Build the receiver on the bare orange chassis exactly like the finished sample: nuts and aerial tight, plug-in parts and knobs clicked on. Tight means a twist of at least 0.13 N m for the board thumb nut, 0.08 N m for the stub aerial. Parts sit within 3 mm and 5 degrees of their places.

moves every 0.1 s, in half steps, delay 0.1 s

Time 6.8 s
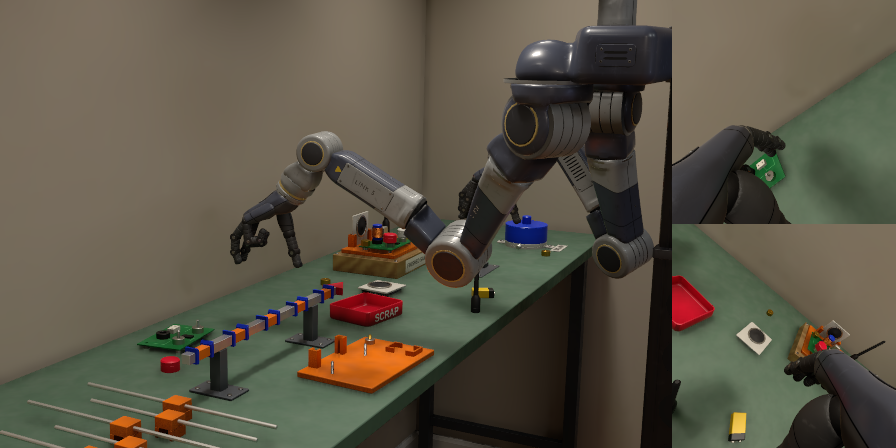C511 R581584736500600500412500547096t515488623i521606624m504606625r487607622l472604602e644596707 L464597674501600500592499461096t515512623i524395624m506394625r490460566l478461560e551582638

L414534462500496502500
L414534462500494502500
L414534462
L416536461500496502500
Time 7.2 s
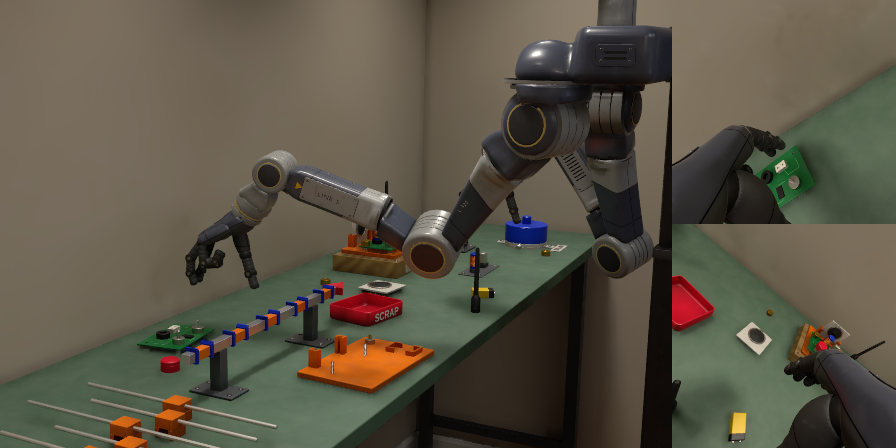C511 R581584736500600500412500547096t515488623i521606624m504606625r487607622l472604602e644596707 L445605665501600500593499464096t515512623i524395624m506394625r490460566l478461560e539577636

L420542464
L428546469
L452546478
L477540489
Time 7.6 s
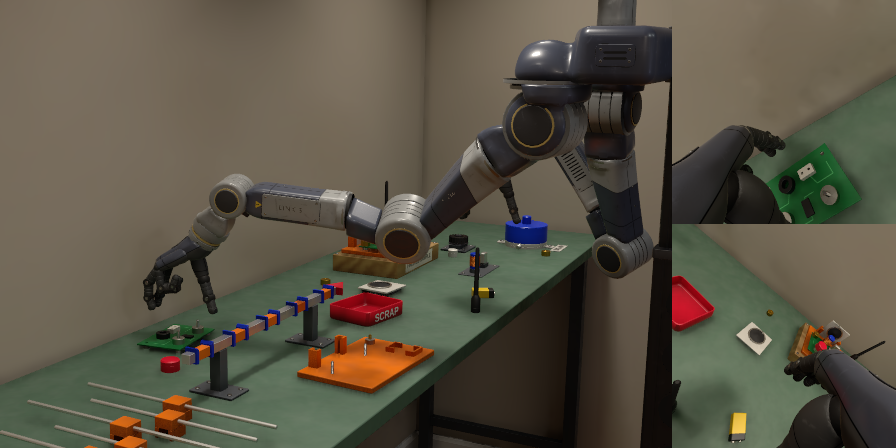C511 R581584736500600500412500547096t515488623i521606624m504606625r487607622l472604602e644596707 L429615659501600500594499465096t515512623i524395624m506394625r490460566l478461560e528570632

L493524497
hold
hold
hold
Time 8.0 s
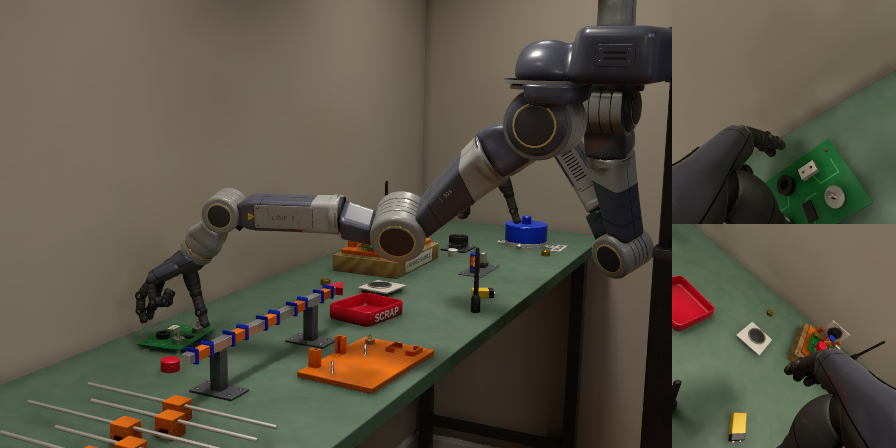C511 R581584736500600500412500547096t515488623i521606624m504606625r487607622l472604602e644596707 L428618658500600500594500465096t515512623i524395624m506394625r490460566l478461560e528570631

hold
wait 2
L504496499
hold
hold
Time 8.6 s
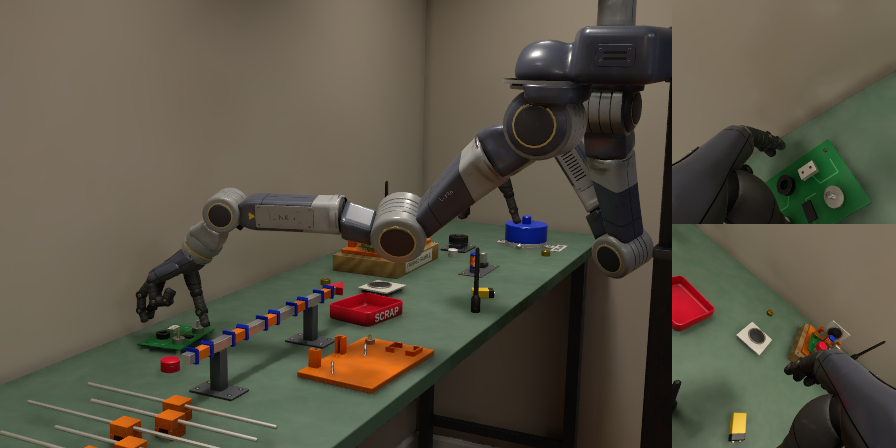C511 R581584736500600500412500547096t515488623i521606624m504606625r487607622l472604602e644596707 L428618659500600500594500465096t515512623i524395624m506394625r490460566l478461560e528570631

hold
L502516498
L502532500
L504538499
L502530500
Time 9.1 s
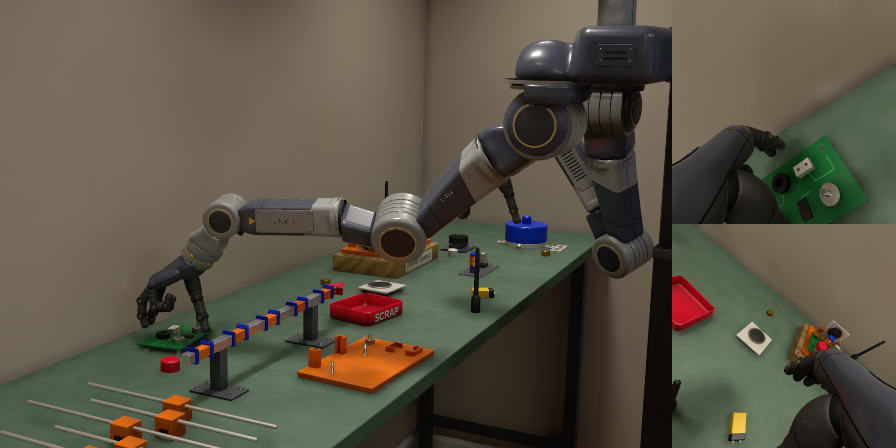C511 R581584736500600500412500547096t515488623i521606624m504606625r487607622l472604602e644596707 L429623659500600500594500465096t515512623i524395624m506394625r490460566l478461560e528571630

L502518500
hold
hold
hold
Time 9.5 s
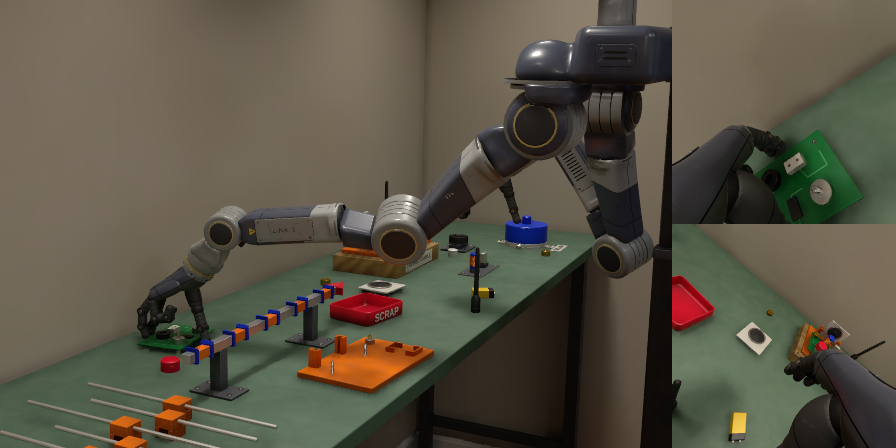C511 R581584736500600500412500547096t515488623i521606624m504606625r487607622l472604602e644596707 L429626659500600500594500465096t515512623i524395624m506394625r490460566l478461560e528571630

Lt500496501i500507501m500505500
Li500508501
Lt500496501m500506500
Lt500493501i500505500m500506501
Li500505500m500506501
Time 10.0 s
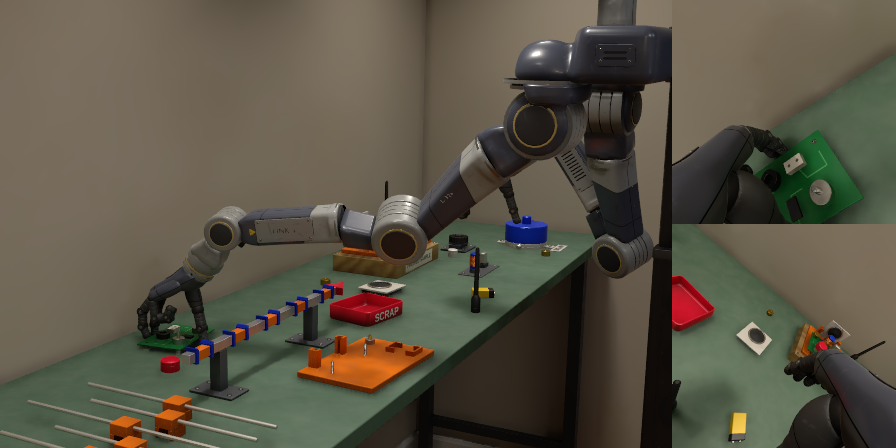C511 R581584736500600500412500547096t515488623i521606624m504606625r487607622l472604602e644596707 L428626659499600500594501465090t515505625i524404625m506398625r490460566l478461560e528571630

Li500505500m500506501
Lt500501500i499500500m500506500
Li500499500
Lm500506500
Lm500506501
Lm500506501
Lm500506501
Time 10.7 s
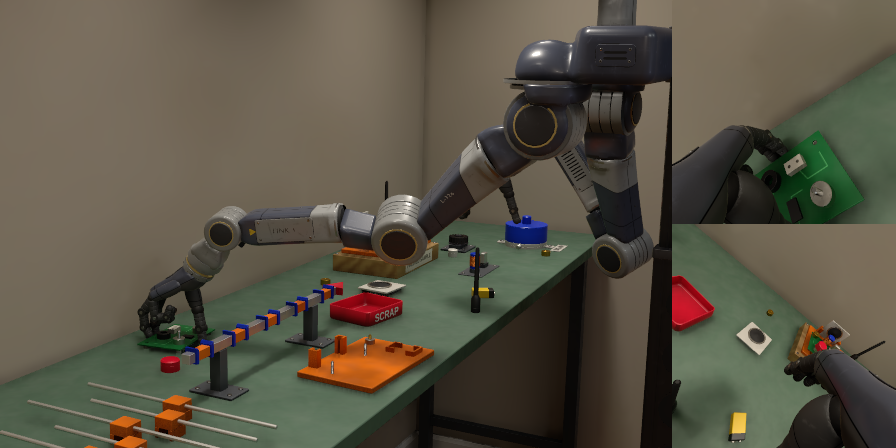C511 R581584736500600500412500547096t515488623i521606624m504606625r487607622l472604602e644596707 L428626659499600500594501465086t515505625i524405625m506404625r490460566l478461560e528571630

hold
Lm500505500
hold
Lm500505500
Lt500494501i500504500m500503500r500500499
Lt500482502i499509501m500508500r500500497l501499498
Lt501471501i499514501m500514499
Lt501470501i499515501m500516499r500500497l501499497
Li499516501m500517499r500500497
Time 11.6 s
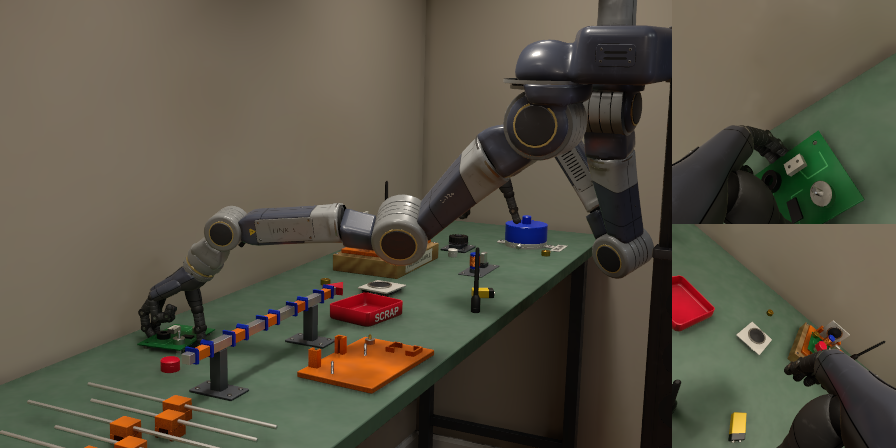C511 R581584736500600500412500547096t515488623i521606624m504606625r487607622l472604602e644596707 L428626659499600500594501465081t515502625i524406625m506406625r490460564l479460558e528571630

Lt501471500r500500497l501500498
Lr500500497l500500498
Lr500500497l500500498
hold
L503500497r500499497l500499498
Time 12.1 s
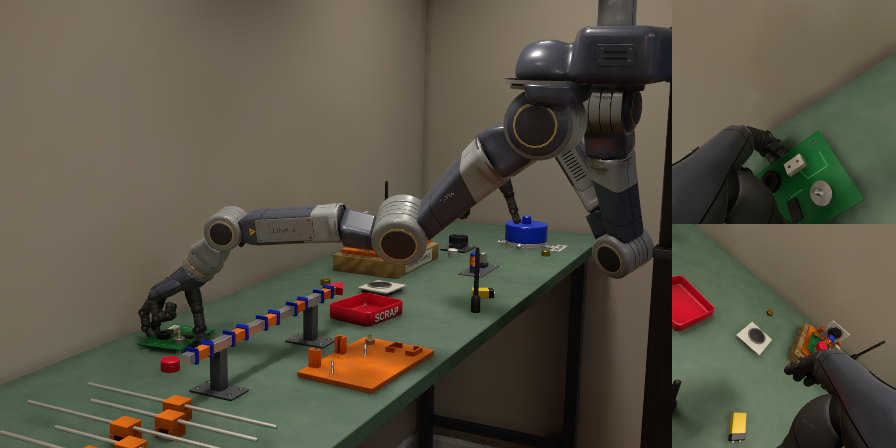C511 R581584736500600500412500547096t515488623i521606624m504606625r487607622l472604602e644596707 L428626659499600500594501465080t515502625i524407626m506407625r490460560l479460554e528571630

L503490497
L503480497500500498500
L502468500r500499498l500499498
L500466500
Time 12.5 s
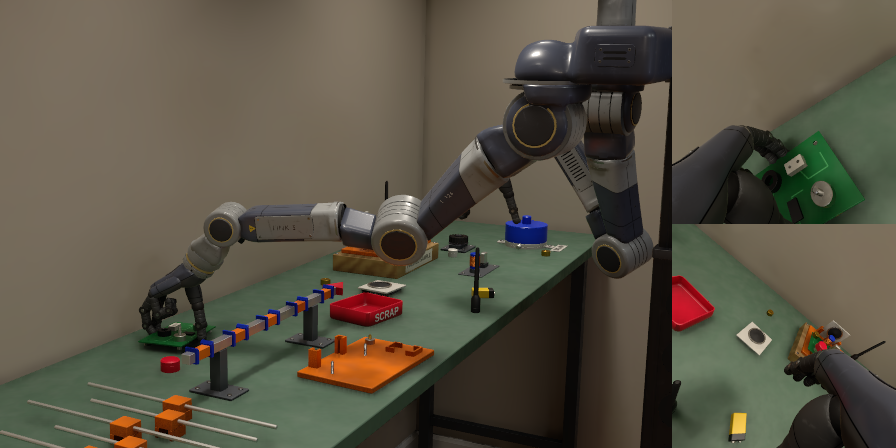C511 R581584736500600500412500547096t515488623i521606624m504606625r487607622l472604602e644596707 L429623659501600500594499465080t515502625i524407626m506407625r490459557l478459552e528571630

L500476500
Lr500498499
hold
hold
L502498498
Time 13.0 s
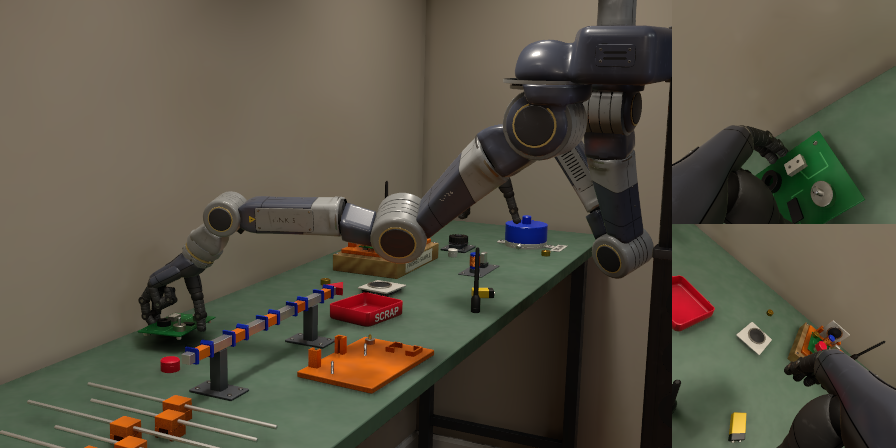C511 R581584736500600500412500547096t515488623i521606624m504606625r487607622l472604602e644596707 L429620659500600500594500465080t515502625i524407626m506407625r490457556l478458551e528570631

hold
Le493500485
hold
hold
hold
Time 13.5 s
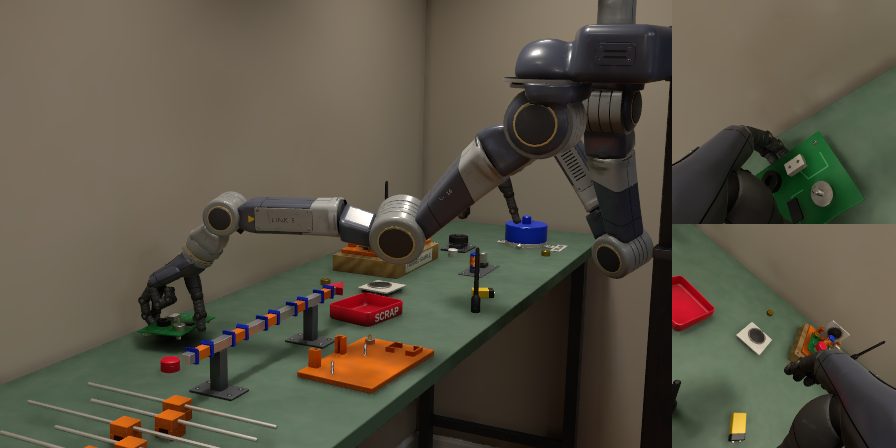C511 R581584736500600500412500547096t515488623i521606624m504606625r487607622l472604602e643596706 L429620659501600500594499465080t515502625i524407626m506407625r490457556l478458551e527571629

hold
L502470500
L504440499
L513416493
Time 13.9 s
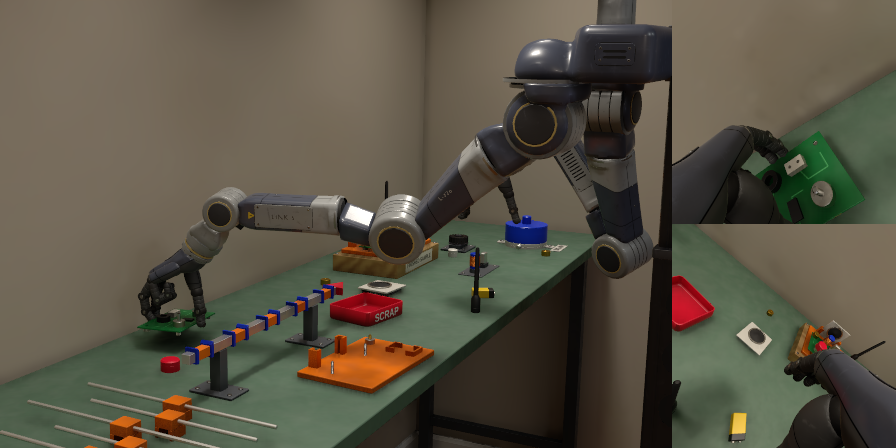C511 R581584736500600500412500547096t515488623i521606624m504606625r487607622l472604602e643596706 L429614659500600500594500465080t515503625i524407626m506407625r490457556l478458551e527570629

L528410486
L550422475
L572444466500502498500
L587470456500504498500
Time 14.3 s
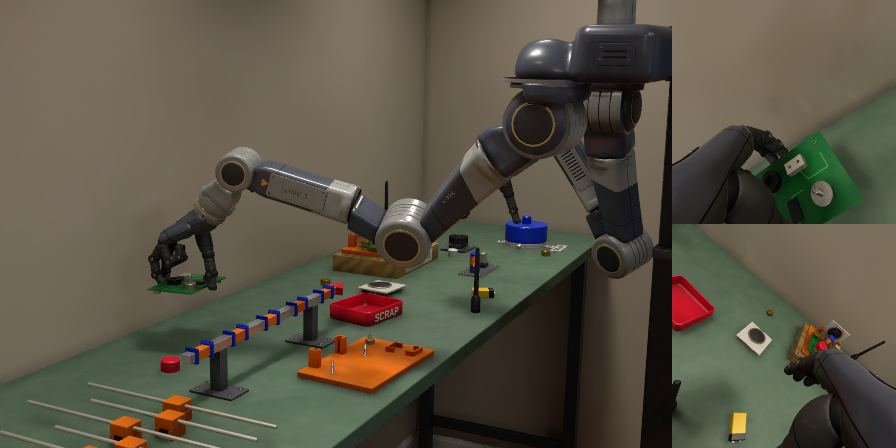C511 R581584736500600500412500547096t515488623i521606624m504606625r487607622l472604602e643596706 L438597654500600500594500465080t515503625i524407626m506407625r490457556l478458551e533575630

L592488453502508498500
L594498451502508498500
L594500453500508500500
L596502452500508500500
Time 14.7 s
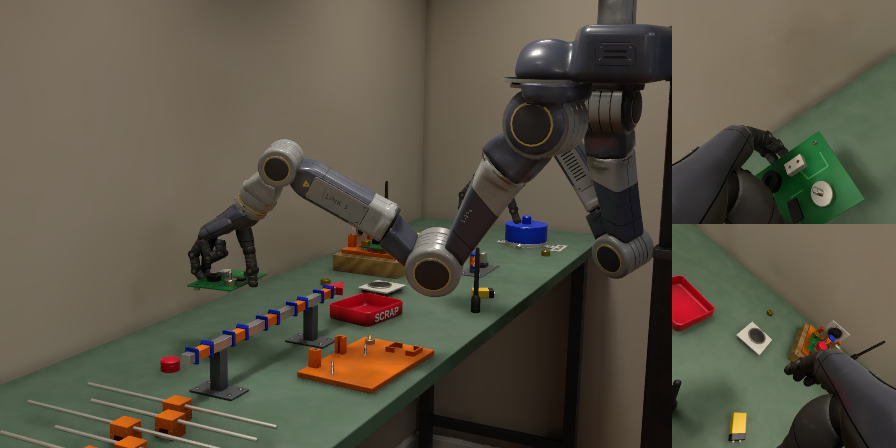C511 R581584736500600500412500547096t515488623i521606624m504606625r487607622l472604602e643596706 L458596644499600501591501459080t515503625i524407626m506407625r490457556l478458551e545587625

L596502452500508498500
L596500452500510498500
L596500452500510498500
L594502453500508498500
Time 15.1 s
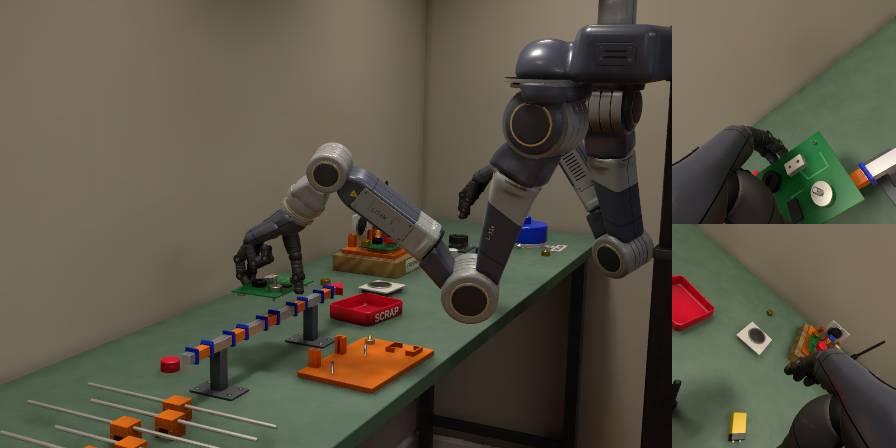C511 R581584736500600500412500547096t515488623i521606624m504606625r487607622l472604602e643596706 L479596634499600501588501453080t515503625i524407626m506407625r490457556l478458551e559595616

L594502453502508498500
L596502452502508498500
L594506451500508500500
L588522454
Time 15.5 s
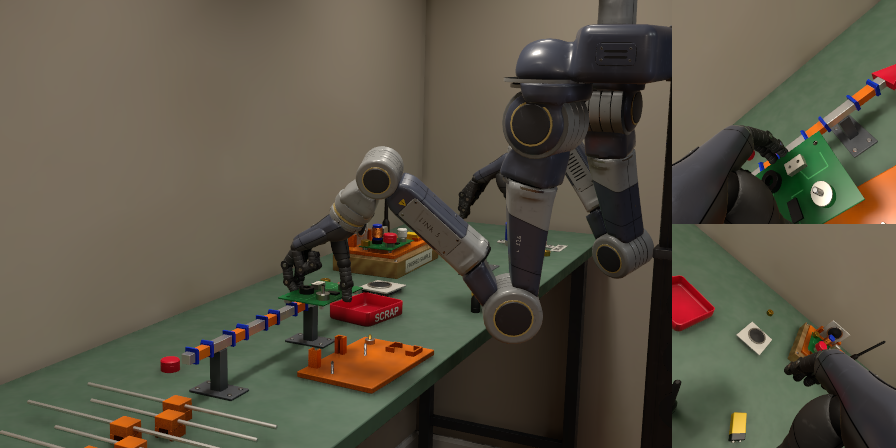C511 R581584736500600500412500547096t515488623i521606624m504606625r487607622l472604602e643596706 L499596624499600502585502448080t515503625i524407626m506407625r490457556l478458551e575599605

L581542458500502498500
L559566471
L535580482
L519574492
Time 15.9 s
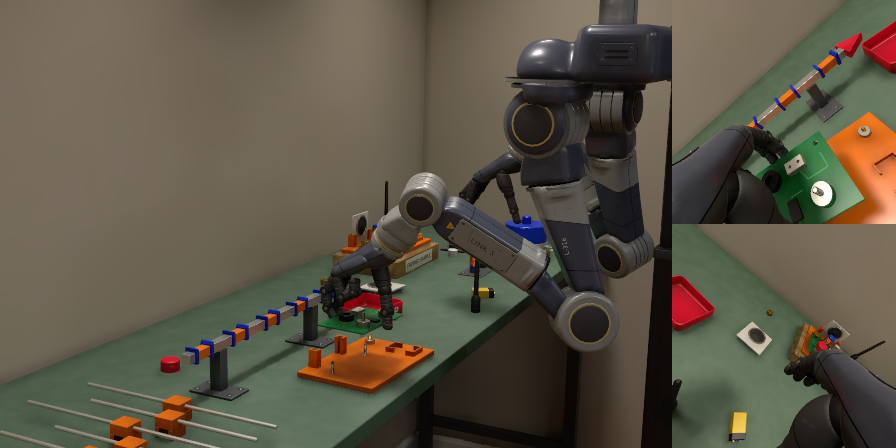C511 R581584735500600500412500547096t515488623i521606624m504606625r487607622l472604602e643596707 L512609617499600501585501447080t515503625i524407626m506407625r490457556l478458551e599595588

L507556496
L502530500
hold
hold
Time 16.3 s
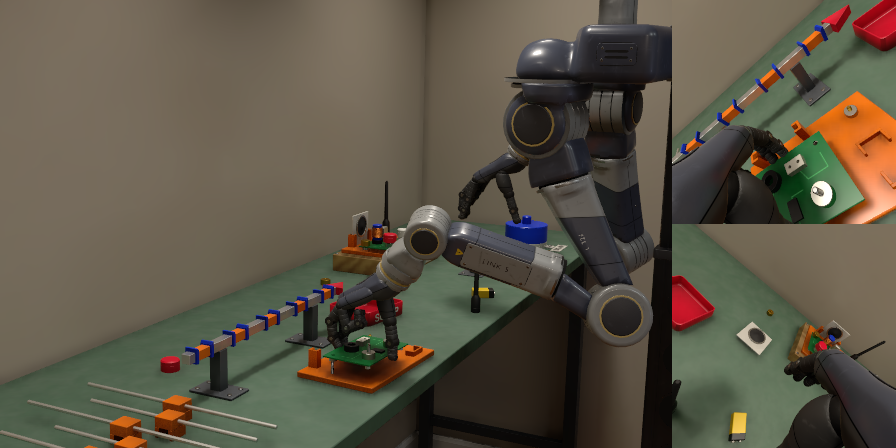C511 R581584736500600500412500547096t515488623i521606624m504606625r487607622l472604602e643596707 L513617617500600502585501447080t515503625i524407626m506407625r490457556l478458551e604593585

hold
L500500500
L498502500500500502500
L500506500498500502500
L502506500
L502506500
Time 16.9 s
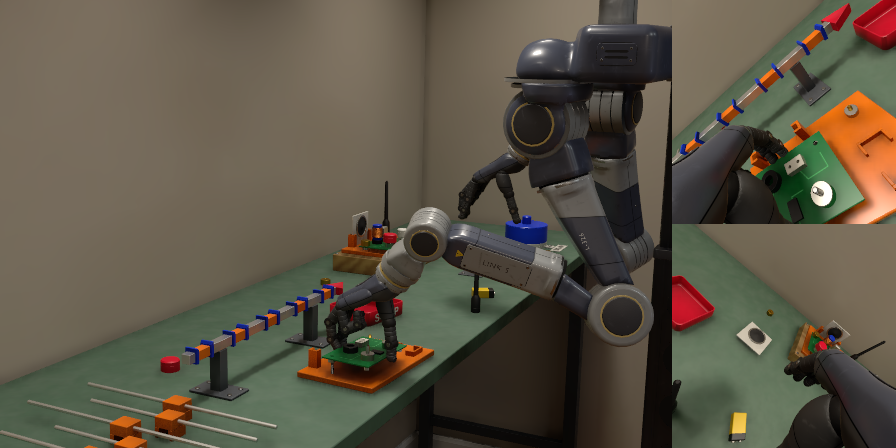C511 R581584736500600500412500547096t515488623i521606624m504606625r487607622l472604602e643596707 L512618617499600501585502447080t515503625i524407626m506407625r490457556l478458551e605593584

L502508500
L502510498
L502510498t500470500i500515500
L502510500
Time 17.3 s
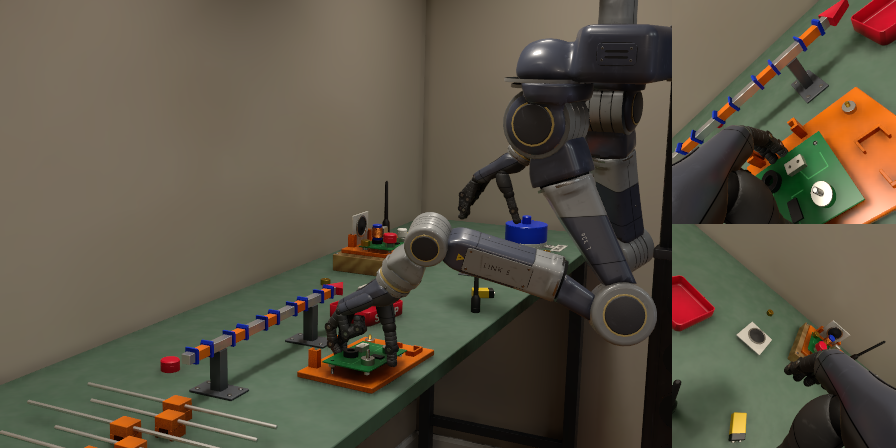C511 R581584736500600500412500547096t515488623i521606624m504606625r487607622l472604602e643596707 L512620617499600501585502447080t515503625i524407626m506407625r490457556l478458551e606592584

L502510500
L502510500
L502508500
hold
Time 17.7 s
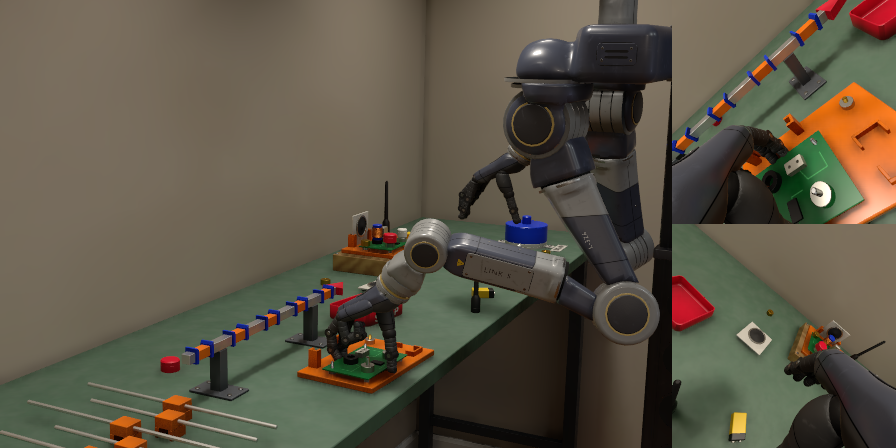C511 R581584736500600500412500547096t515488623i521606624m504606625r487607622l472604602e643596707 L513623617498600501585502447080t515503625i524408626m506407625r490457556l478458551e606592583

hold
hold
Ri499500500m500490500r500497501
Ri497500500m500466493r500476499l501488505
Ri495500500m501445471r501442481l505457504
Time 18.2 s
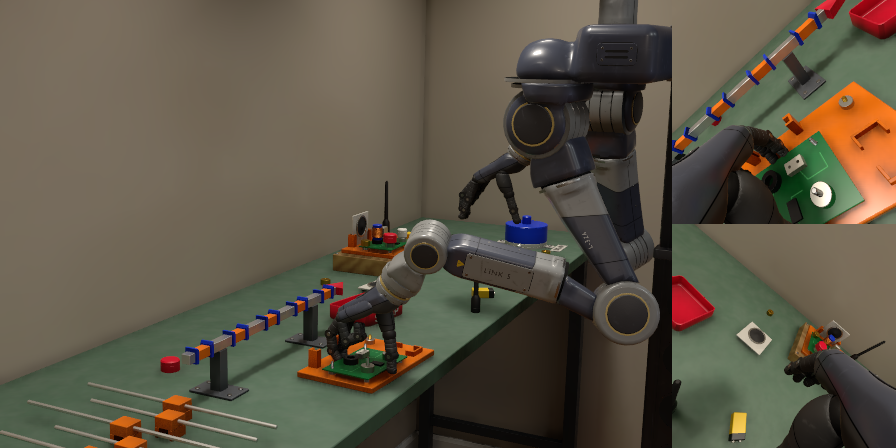C511 R581584736500600500412500547096t515488623i520606624m504594625r487600623l472602603e643596707 L513623617499600501585502448080t515503625i524408626m506407625r490457556l478458551e606592583

Ri495500500m502450457r502439455l507437481
Rm502471461r502460450l506449455
Rm501491479l502477457
Rm501498492r501499488l500497475 Lt502470501m499515499
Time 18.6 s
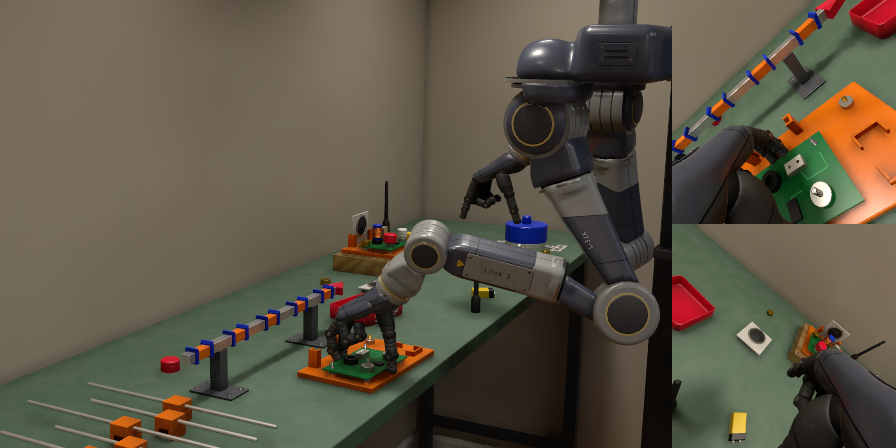C511 R581584736500600500412500547072t515488623i515605624m506544580r489540573l479538568e643596707 L513623617499600501585502448080t515503625i524408626m506407625r490457556l478458551e606592583

Rm500500494l500500494
Rr501501495l501500496
hold
hold
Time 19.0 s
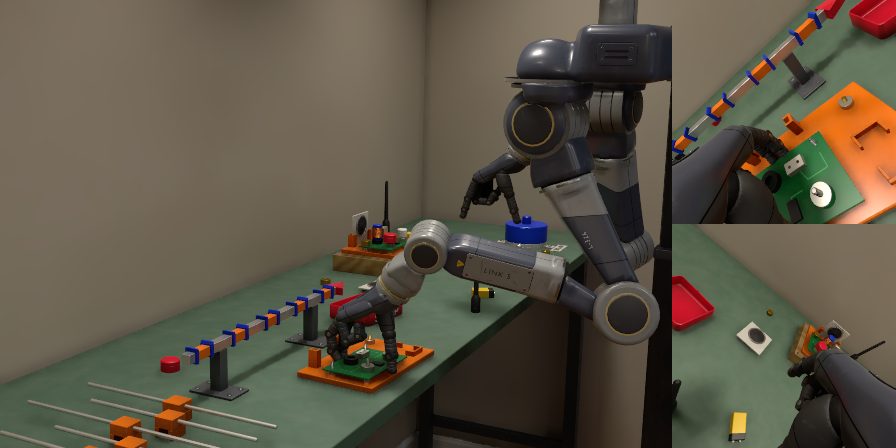C511 R581584736500600500412500547072t515488623i515605624m506544575r490540567l479539560e643596707 L513623617499600501585502447080t515503625i524408626m506407625r490457556l478458551e606592583

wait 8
Lt503470500i499514500
hold
hold
hold
hold
hold
R516506527500506500500t500506502i500488502e488508482 Lt501482502i499509501m500509500
R531516557500512500500t500512502i500483502e476512466 Lt500497500i500501500m500502500
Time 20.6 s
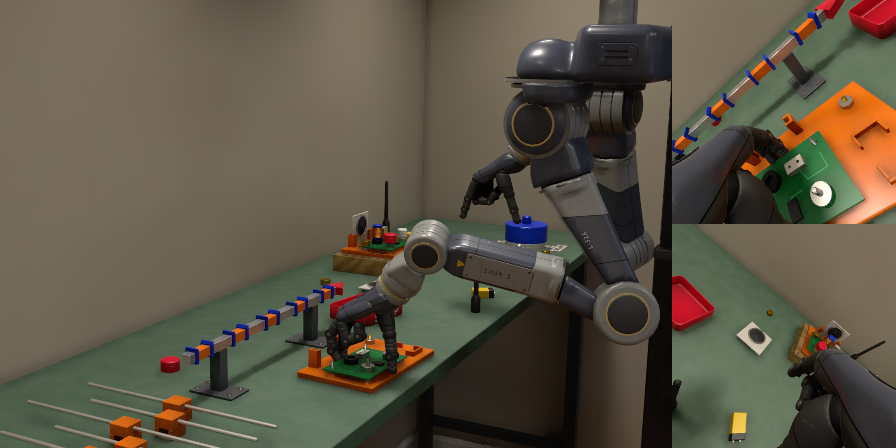C511 R582585738500600500413500549070t515489623i515603624m506544574r490541566l479539560e642597705 L513623617499600501585502447080t515503625i524407625m506407625r490457556l478458551e606592583

R541522575500516500500t500511501i500484501e475510469 Lt500501500i500499500m500499500
R548524588500520500500t500511500i500489500e478506484 Lt500502500i500497500m500497500
R549526594502520500500t500509500i500489500e484502500 Lt500503500i500496500m500496500
R549526594502520500500t500510500i500488500e494500511 L500496500t500505499i500493500m500491500r500501501l500501501
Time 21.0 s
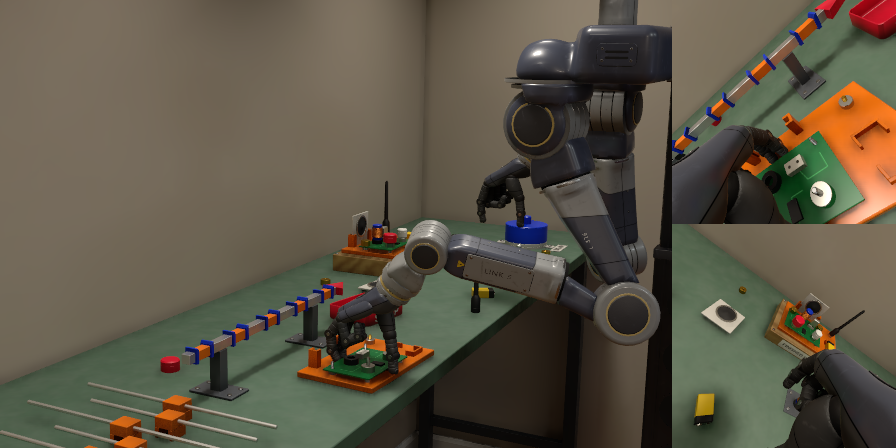C511 R592590757500600499420500560046t515503625i515584626m506544574r490541566l479539560e638598701 L513623617498600501585502447086t515506625i524404625m506405625r490457556l478458551e606592583

R549526594502520500500t500511500i500489500 L493472504t500507498m500488500r500501502l500500503
R549526594502520500500t500509500i500495500 L486446509500502500500i500494500m501492500r500502506l500501504
R549526594502520500500t500509500i500497500e509492531 L485444514500516500500t500502500m501497500r500501504l501503504
R549526594502520500500t500502499i500494499e507492533 L485454514500532500500t500499501r500503505l501502505
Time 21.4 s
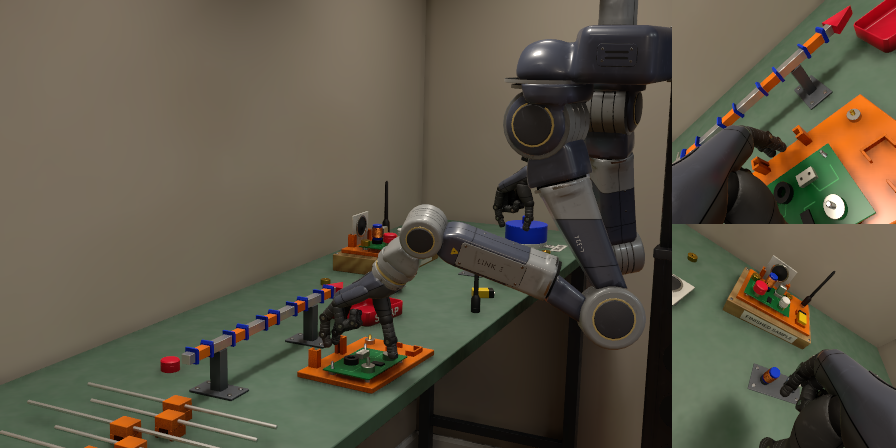C511 R603597777500600499430500572030t515514625i515575626m506544574r490541566l479539560e640597707 L510614619499600501582502443096t515513623i524396625m506395625r490459560l478460555e599596588

R549524594502522500500t501519496i502477494m500500498r500500498l500501498 L485460514500538500500m500501500r500502503
R549524594502522500500t500504500i499500500m500499500r499500500l500501500 L484462512500538500500r500501503
R549524592502520500500t501512499i501493499m500500499r500500499l500500499 L484462512500538498500r500500502l500500502
R549526592502520500500t499495502i499513503m500500501r500500501l500499501 L484462512500538498500
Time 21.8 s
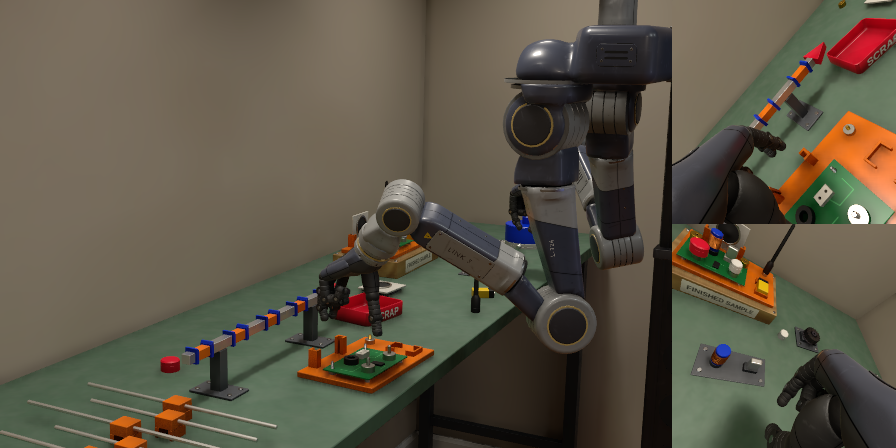C511 R614603798500600499442501582016t516524624i516566624m506543574r490541566l479540559e643594716 L506606622499600501562501422096t515511624i524396625m506395625r490461564l478461559e582599601

R549526594502520500500 L484462512500538500500r500500502
R547522590502520500500i499508501l500500501e520474545 L486464511500536500500r500499501
R538516571502516500500t500497500 L490470510500528498500e438490516
R530512551502512500500 L491478506500522498500r500499501e455494483
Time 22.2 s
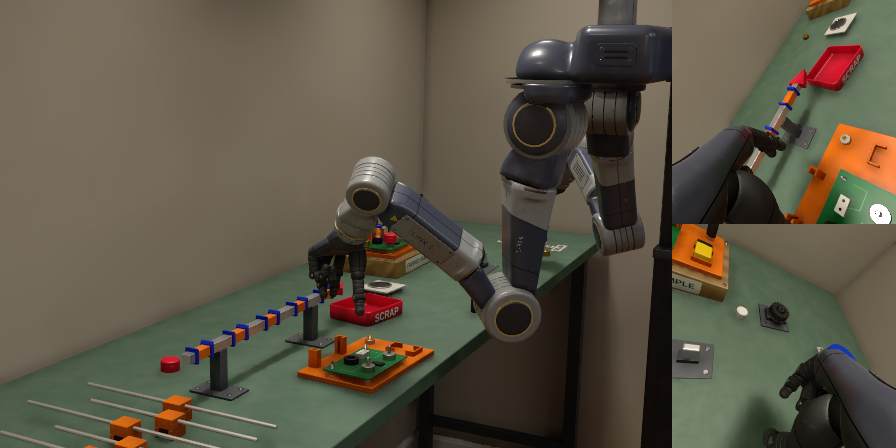C511 R624608817500600499454501589023t515521625i515573626m506544574r490540566l478539560e647588726 L503598626500600501540501408096t515511624i524396625m506395625r490460565l478461560e565598609

R524510542504510499500 L490480502500518500500e465496461
R522510542504510499500 L494484501500516500500e472496447
R529516559502510500500 L498492500500510500500e485498458
R542524577500508500500
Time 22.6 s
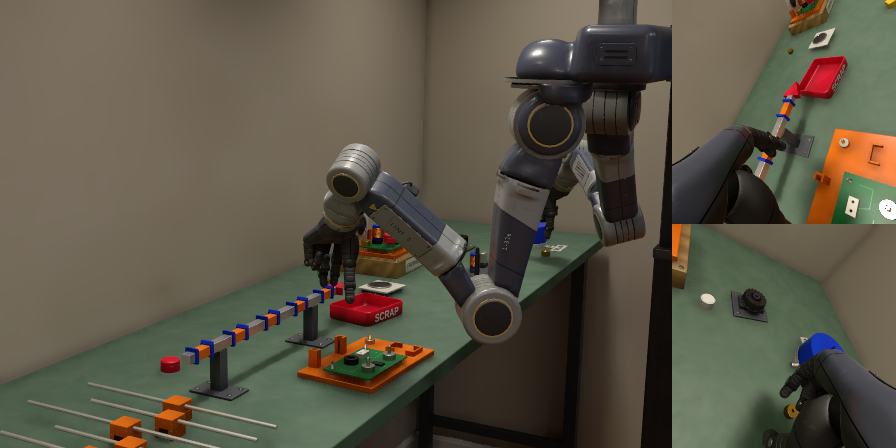C511 R629611828500600500461500592023t515520625i515573625m506544574r490541566l478539560e648584733 L502595626500600500529500404096t515511624i524396625m506395625r490460566l478461560e559597600

R538528569 L502500500
R527530547
R515518521
R505504503
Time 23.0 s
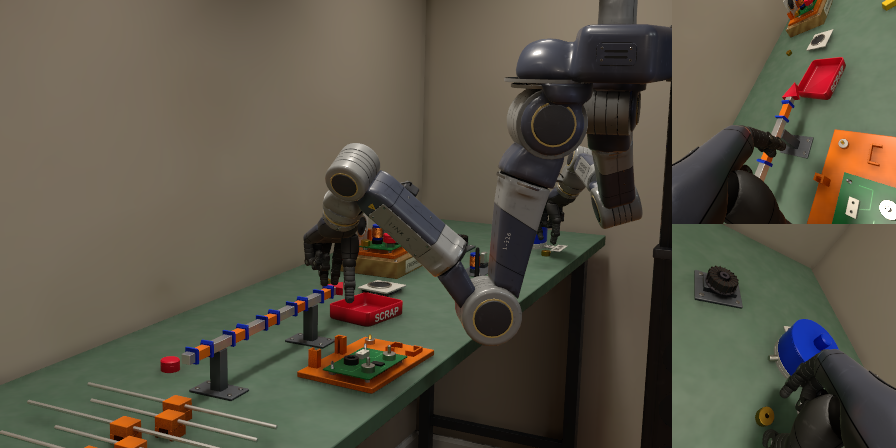C511 R636618840500600499462501593023t515520625i515573625m506544574r490541566l478539560e649578741 L502595627500600500529500404096t515511624i524396625m506395625r490460566l478461560e559597600

R500498498
hold
hold
hold
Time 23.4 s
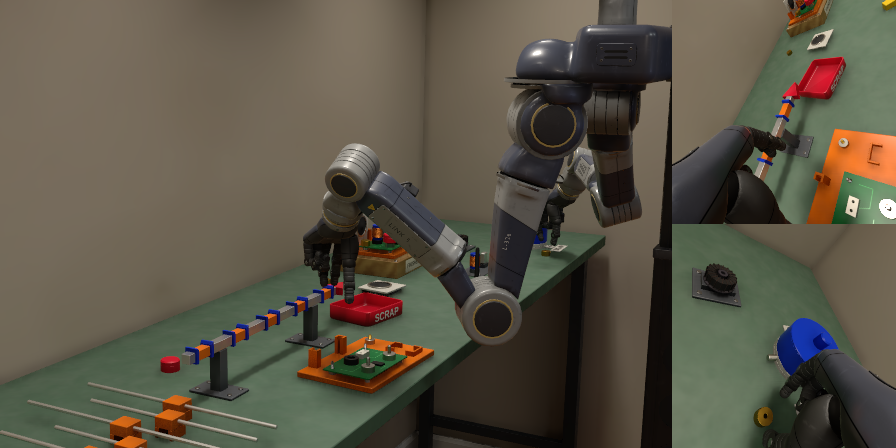C511 R636618840500600500462500593023t515520625i515573625m506544574r490541566l478539560e648578741 L502595626500600500529500404096t515511624i524396625m506395625r490460566l478461560e559597600

R502496498
hold
R501496496
hold
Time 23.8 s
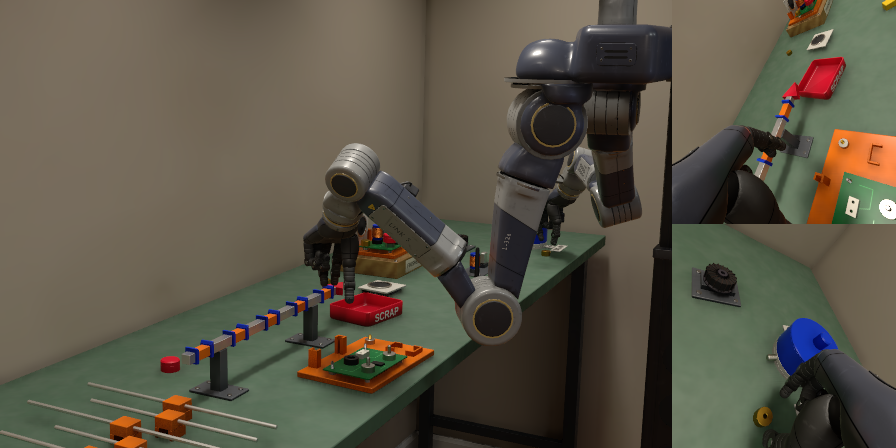C511 R636617840500600500462500593023t515520625i515573625m506544574r490541566l478539560e648578740 L502595626500600500529500404096t515511624i524396625m506395625r490460566l478461560e559597600

hold
hold
R500514498
R499530496
R499534496
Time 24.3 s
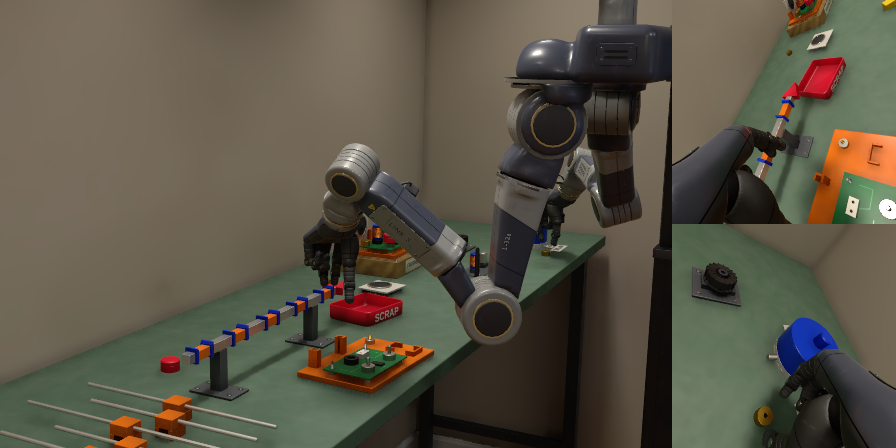C511 R635620840500600500462500593023t515520625i515573625m506544574r490541566l478539560e648578740 L502595626500600500529500404096t515511624i524396625m506395625r490460566l478461560e559597600

R499530496
R499516496
hold
hold
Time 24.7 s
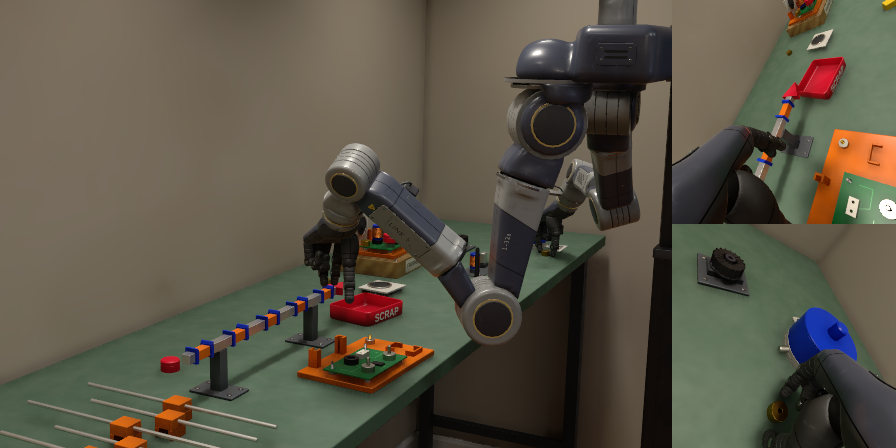C511 R635625839500600500462500593023t515520625i515573625m506544574r490541566l478539560e647579739 L502595626500600500529500404096t515511624i524396625m506395625r490460566l478461560e559597600

R502498498
Rt500506500i500496500
Ri500495500
Rt500506500i500495500
Rt500505500i500495500
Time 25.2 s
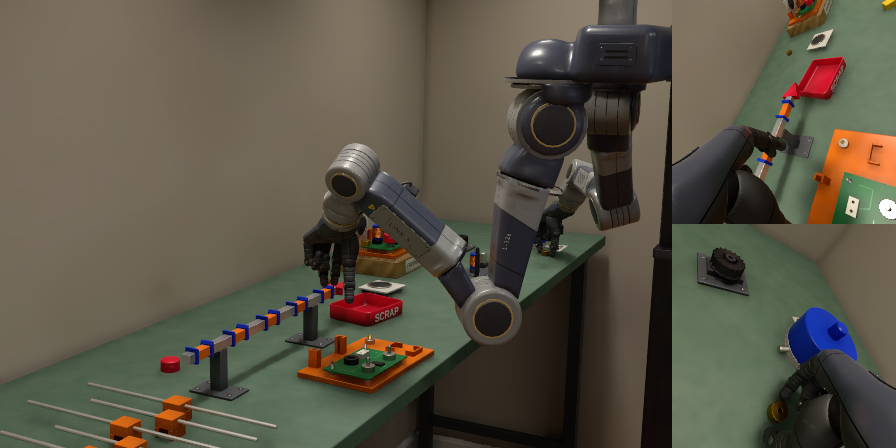C511 R635625839500600500462500593017t515525625i515570626m506544574r490541566l478539560e647579739 L502595626500600500529500404096t515511624i524396625m506395625r490460566l478461560e559597600

Rt500505500i500495500
Rt500505500i500495500
Rt500505500i500494500
Rt499505500i500494500
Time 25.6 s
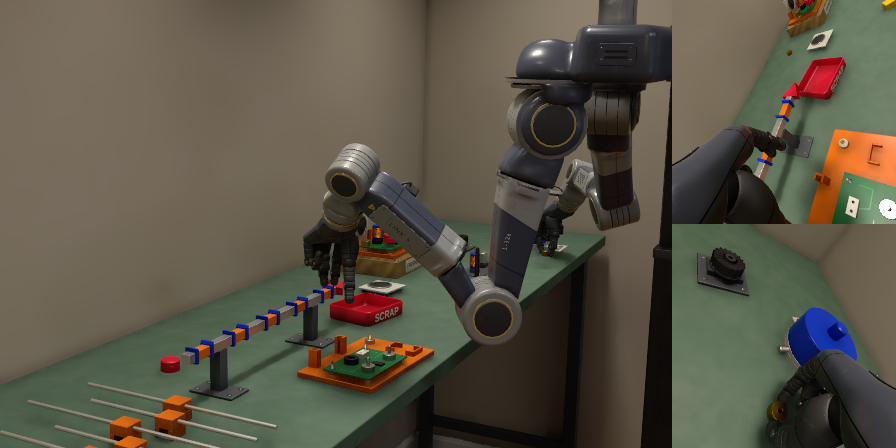C511 R635625839500600500462500593009t515530625i515565626m506544574r490541566l478539560e647579739 L502595626500600500529500404096t515511624i524396625m506395625r490460566l478461560e559597600

Rt500504499i500495499
Rt501509497i502491497m500500498r500500498l501500498
Rt502514495i503486495m500500497r500500497
Rt502515495l501500497
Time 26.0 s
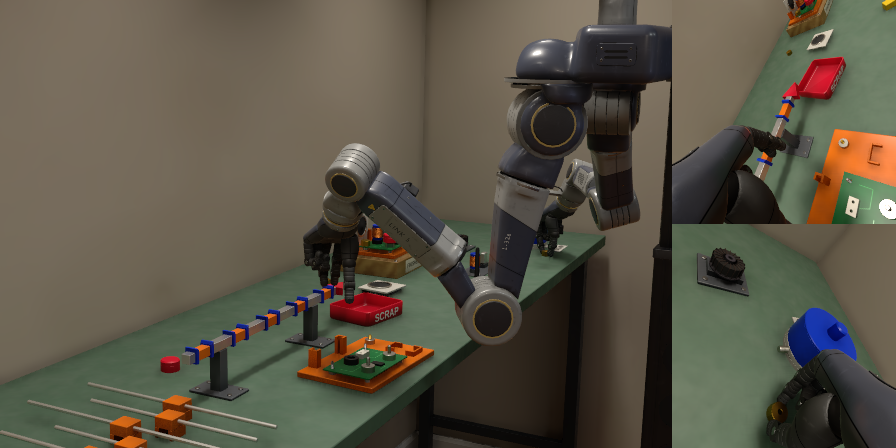C511 R635625839500600500462500593007t515531625i516563626m506544573r490541565l479539559e647579739 L502595626500600500529500404096t515511624i524396625m506395625r490460566l478461560e559597600

Rt502516495i502485495m500500497r500500497l501500497
Rm500500497r500500497
Rm500500497l500500498
Rm500500497r500500497l500500498
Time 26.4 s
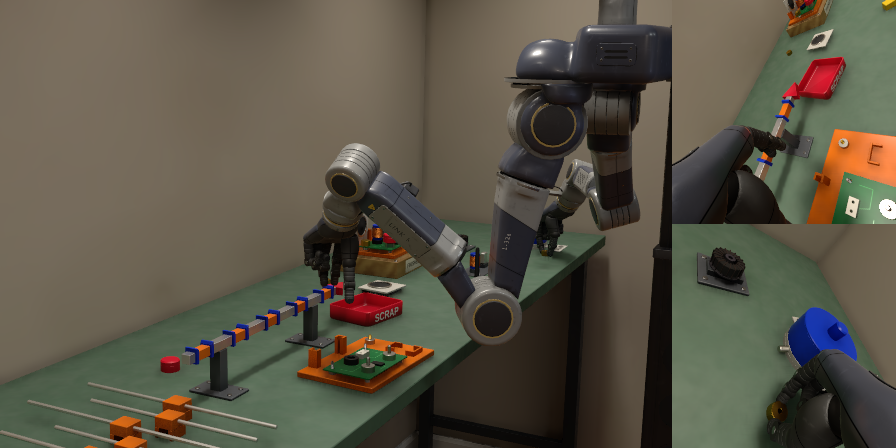C511 R635625839500600500462500593007t515532624i516562626m506544569r491540561l479539555e647579739 L502595626500600500529500404096t515511624i524396625m506395625r490460566l478461560e559597600

hold
R502496498m500500497r500500497l500501498
R502486498
R502476498m500500497r499501498l500501498
R500468498
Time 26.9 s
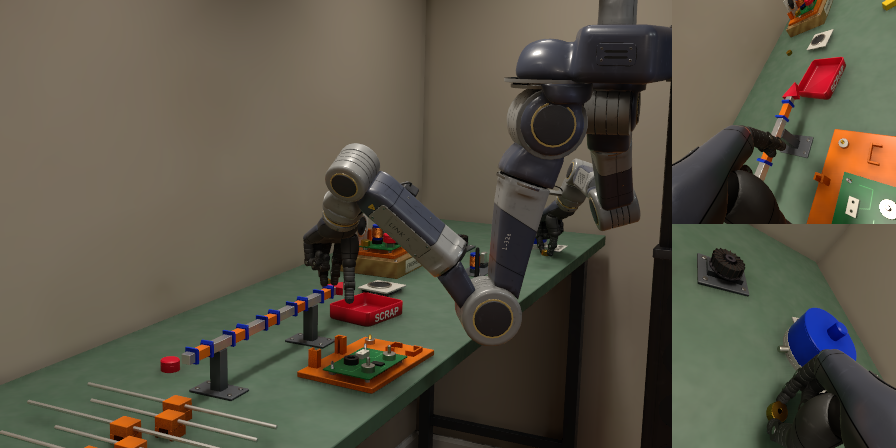C511 R635624839500600500462500593007t515532624i516562626m506544565r491540558l479540553e648579739 L502595626500600500529500404096t515511624i524396625m506395625r490460566l478461560e559597600

R500468498500502500500
R502478498m500501498r500501499l500501499
hold
hold
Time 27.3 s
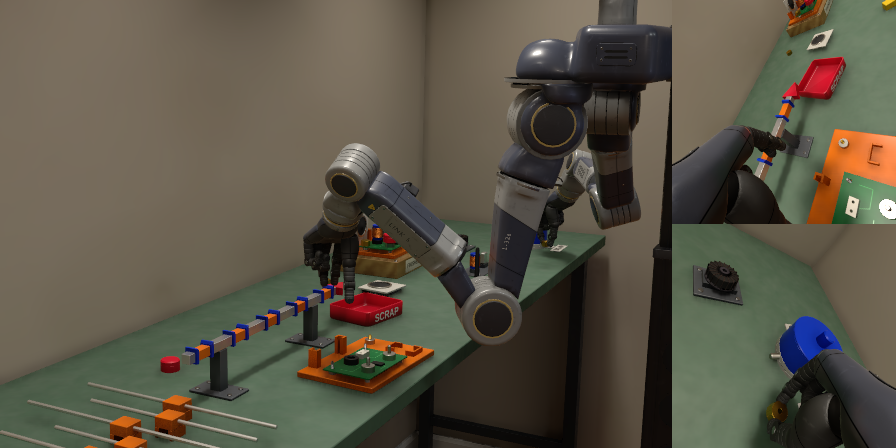C511 R635619839500600500463500593007t515532624i516562626m506544563r490541557l478541552e648579740 L502595626500600500529500404096t515511624i524396625m506395625r490460566l478461560e559597600

Rr500501499
R497496495500498500500
R483494471500490500500
R469490441500482500500
R456488422500476500500e501538451
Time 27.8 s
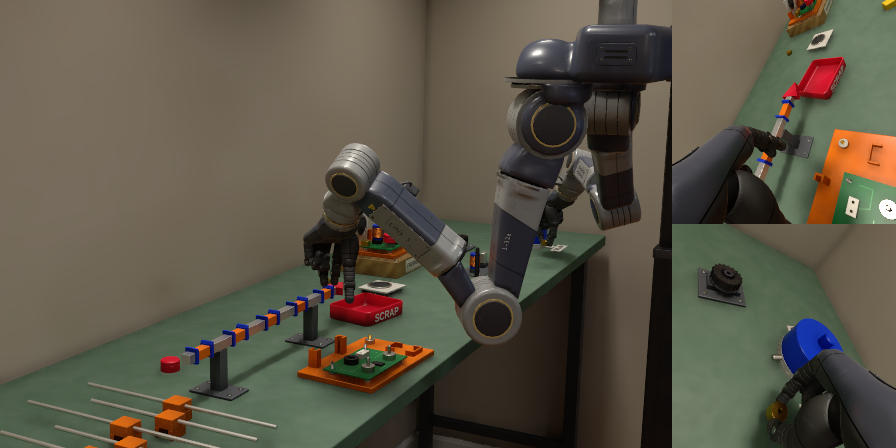C511 R633618835500600500458500591007t515532624i516562626m506545562r490542556l478541551e647582736 L502595626500600500529500404096t515511624i524396625m506395625r490460566l478461560e559597600

R450486413500474500500
R447486407500472500500
R447486407498470498500
R447486407498470498500
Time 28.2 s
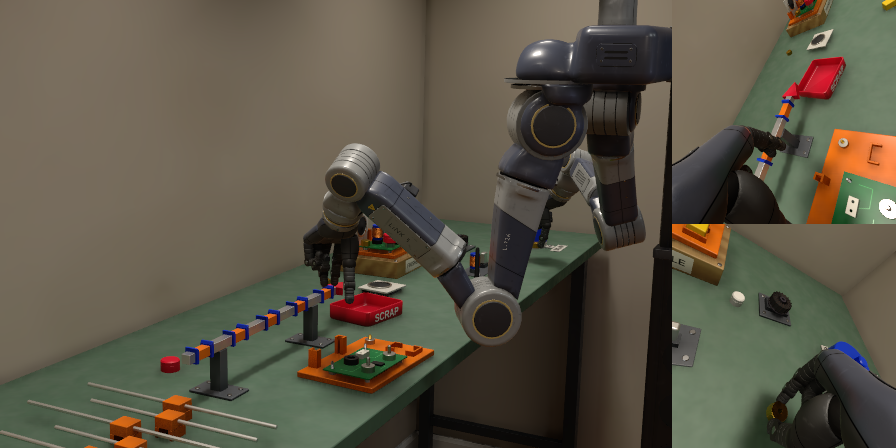C511 R621615817501600500441500581007t515532624i516562626m506545562r490542556l478541551e646590724 L502595626500600500529500404096t515511624i524396625m506395625r490460566l478461560e559597600

R447486409498470500500
R447486407498470500500t503515495r500501500
R447486407498470500500
R447486407498470500500e487514458
